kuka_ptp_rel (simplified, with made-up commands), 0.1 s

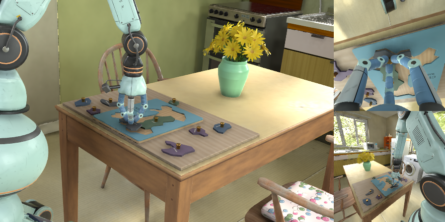R joints 30 20 130 15 21 -78, 286 -181 52, 0 0 -100, 82 58 0, 8, tips 0 -11 146, 11 6 146, -11 6 145. Torso joints 188. Base. Camera -706 -1003 598, 76 53 -37, 59 -81 6

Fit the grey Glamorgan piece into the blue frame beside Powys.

PTP_REL {A1 -0.02, A2 0.21, A3 0.00, A4 0.13, A5 -0.19, A6 -0.12}
GRIP(0.0)
